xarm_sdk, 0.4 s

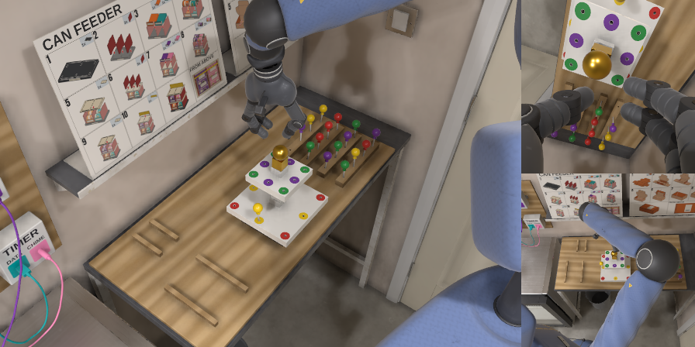R 713 10 307, 10 -17 -98, 69 72 -5, 29, tips 0 -26 176, 15 25 178, -15 25 178. Base. Camera -127 400 1091, 65 -27 -71, -38 -93 1
arm.set_servo_cartesian([712.5, 10.4, 307.2, -177.0, 10.9, 136.5])
arm.set_gripper_position(162)
arm.move_thumb(0.0, -26.5, 176.5)
arm.move_index(15.2, 25.1, 178.2)
arm.move_middle(-15.2, 25.1, 177.8)
base.move(0.0, 0.0, 0.0)

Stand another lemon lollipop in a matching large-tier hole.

arm.set_servo_cartesian([779.4, -60.9, 275.4, -178.3, 10.3, 139.5])
arm.set_gripper_position(163)
arm.move_thumb(0.0, -25.8, 176.4)
arm.move_index(15.2, 25.2, 178.1)
arm.move_middle(-15.2, 25.6, 177.8)
